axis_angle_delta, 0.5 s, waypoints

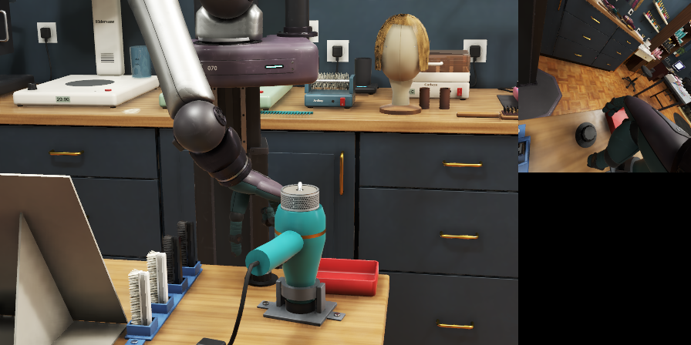R 457 42 70, 2 2 -100, -54 84 0, 81, tips 15 -2 124, 24 94 125, 6 95 125, -10 41 61, -22 40 57. Base. Camera 1663 -15 497, -97 4 -25, 5 100 -2

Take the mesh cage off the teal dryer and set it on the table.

position: 11.9 5.2 16.1; rotation: 0.21 -0.43 -0.88 36.5; gripper: 8.1; thumb: 0.0 0.0 0.0; index: 0.0 0.0 0.0; middle: 0.0 0.0 0.0; ring: 0.0 0.0 0.5; little: 0.1 -0.1 0.2
base: 0.0 0.0 0.0
